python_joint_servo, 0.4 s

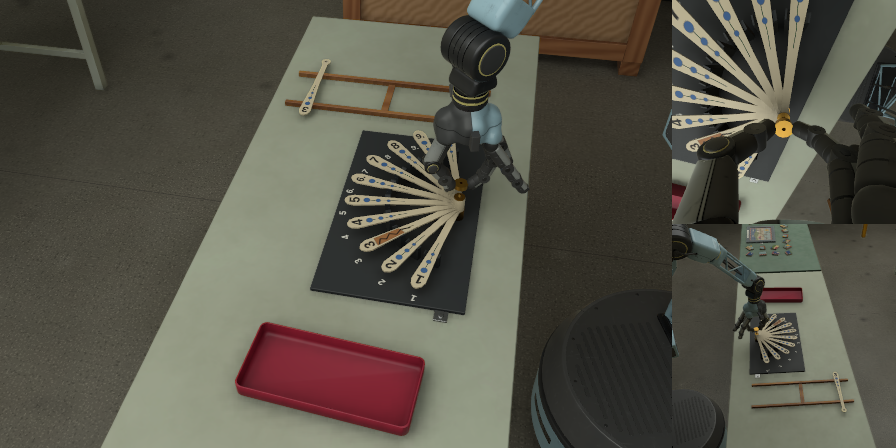R joints 46 31 49 124 -36 41 -152, 574 -49 95, -1 0 -100, -100 0 1, 19, tips 0 -23 175, 30 94 177, 0 20 178, -30 106 172. Torso joints 506. Camera 855 937 1008, -3 -70 -71, -100 8 -4
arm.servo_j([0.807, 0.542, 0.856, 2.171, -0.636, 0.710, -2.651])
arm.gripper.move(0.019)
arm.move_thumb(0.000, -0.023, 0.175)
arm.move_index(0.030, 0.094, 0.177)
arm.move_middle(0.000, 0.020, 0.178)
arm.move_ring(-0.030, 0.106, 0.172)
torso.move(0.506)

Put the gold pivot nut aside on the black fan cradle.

arm.servo_j([0.809, 0.534, 0.850, 2.165, -0.617, 0.714, -2.622])
arm.gripper.move(0.004)
arm.move_thumb(0.000, -0.010, 0.171)
arm.move_middle(0.000, 0.000, 0.169)
arm.move_ring(-0.030, 0.108, 0.171)
